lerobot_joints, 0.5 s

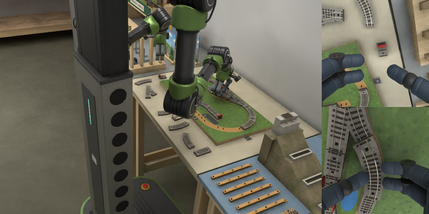R joints -28 -8 112 -10 -64 -166, 445 -47 889, 2 0 -100, -96 -27 -2, 16, tips 0 -17 129, 12 16 131, -12 16 131. L joints -4 -28 142 -35 -93 -125, 300 271 974, 0 0 -100, 50 87 0, 28, tips 0 23 130, 12 -22 131, -12 -22 131. Torso joints 699. Base. Camera -514 -960 1663, 47 69 -55, 84 -54 4
{"right_j1.pos": -28.1, "right_j2.pos": -7.6, "right_j3.pos": 111.7, "right_j4.pos": -9.7, "right_j5.pos": -63.8, "right_j6.pos": -166.3, "right_grip.pos": 12, "right_thumb_x.pos": 0.0, "right_thumb_y.pos": -17.1, "right_thumb_z.pos": 129.0, "right_index_x.pos": 11.5, "right_index_y.pos": 15.6, "right_index_z.pos": 130.9, "right_middle_x.pos": -11.5, "right_middle_y.pos": 15.7, "right_middle_z.pos": 130.7, "left_j1.pos": -3.7, "left_j2.pos": -28.3, "left_j3.pos": 142.3, "left_j4.pos": -35.3, "left_j5.pos": -92.9, "left_j6.pos": -124.9, "left_grip.pos": 22, "left_thumb_x.pos": 0.0, "left_thumb_y.pos": 23.3, "left_thumb_z.pos": 129.8, "left_index_x.pos": 11.5, "left_index_y.pos": -21.8, "left_index_z.pos": 130.9, "left_middle_x.pos": -11.5, "left_middle_y.pos": -21.8, "left_middle_z.pos": 131.1, "t1.pos": 699.4, "forward.pos": 0.0, "left.pos": 0.0, "turn_left.pos": 0.0}

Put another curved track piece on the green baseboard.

{"right_j1.pos": -28.0, "right_j2.pos": -7.8, "right_j3.pos": 110.6, "right_j4.pos": -9.5, "right_j5.pos": -62.5, "right_j6.pos": -166.3, "right_grip.pos": 1, "right_thumb_x.pos": 0.0, "right_thumb_y.pos": -10.5, "right_thumb_z.pos": 125.2, "right_index_x.pos": 11.5, "right_index_y.pos": 9.7, "right_index_z.pos": 128.4, "right_middle_x.pos": -11.5, "right_middle_y.pos": 9.8, "right_middle_z.pos": 128.1, "left_j1.pos": -3.7, "left_j2.pos": -28.3, "left_j3.pos": 142.3, "left_j4.pos": -35.3, "left_j5.pos": -92.8, "left_j6.pos": -124.9, "left_grip.pos": 22, "left_thumb_x.pos": 0.0, "left_thumb_y.pos": 23.4, "left_thumb_z.pos": 129.7, "left_index_x.pos": 11.5, "left_index_y.pos": -21.9, "left_index_z.pos": 130.9, "left_middle_x.pos": -11.5, "left_middle_y.pos": -21.9, "left_middle_z.pos": 131.0, "t1.pos": 699.4, "forward.pos": 0.0, "left.pos": 0.1, "turn_left.pos": 0.0}
